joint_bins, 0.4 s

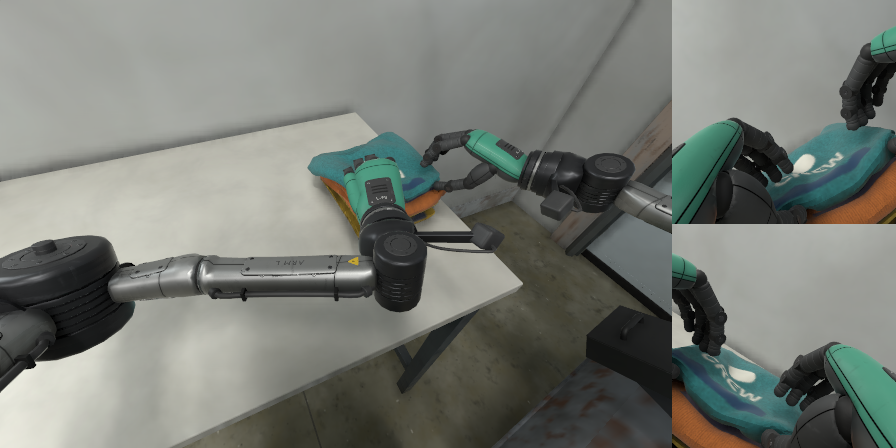R joints 48 75 -47 106 148 -20 -66, 574 -216 108, 38 55 -74, 62 44 65, 32, tips 15 23 124, 21 70 125, 4 70 125, -12 70 121, -27 73 110. L joints 75 11 -88 108 -14 -95 95, 532 -110 107, 65 -13 -75, -76 -11 -64, 31, tips 15 -24 124, 21 -70 125, 4 -70 126, -13 -71 122, -27 -72 110. Torso joints 182. Base. Head -4 36. Camera 175 -6 424, 67 -6 -74, -7 -100 1

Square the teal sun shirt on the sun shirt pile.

108 135 152 138 121 127 139 84 128 128 128 128 128 128 128 128 128 128 128 128 128 128 128 134 124 128 134 133 118 125 83 128 128 128 128 128 128 128 128 128 128 128 128 128 128 128 127 128 128 128 128 128
